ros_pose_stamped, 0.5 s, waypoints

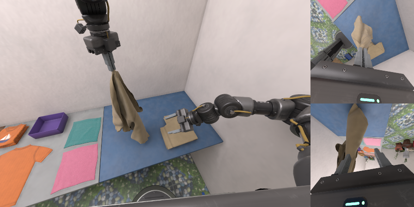R 438 -104 345, 16 75 -64, -93 -9 -35, 70. L 563 149 627, 0 0 -100, 80 -60 0, 3. Base. Camera 131 -6 838, 70 -5 -72, -7 -100 0
right_pose: {position: {x: 0.4378, y: -0.1039, z: 0.3451}, orientation: {x: -0.716, y: 0.552, z: 0.183, w: 0.385}}
right_gripper: {position: 0.0700}
left_pose: {position: {x: 0.5631, y: 0.1494, z: 0.6274}, orientation: {x: 0.893, y: 0.450, z: 0.002, w: 0.001}}
left_gripper: {position: 0.0030}
base: {forward: 0.0000, left: 0.0000, turn_left: 0.000}

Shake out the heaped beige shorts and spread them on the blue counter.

right_pose: {position: {x: 0.4554, y: -0.1067, z: 0.3350}, orientation: {x: -0.570, y: 0.649, z: 0.213, w: 0.455}}
left_pose: {position: {x: 0.5613, y: 0.1494, z: 0.6301}, orientation: {x: 0.923, y: 0.386, z: -0.001, w: -0.001}}
left_gripper: {position: 0.0008}
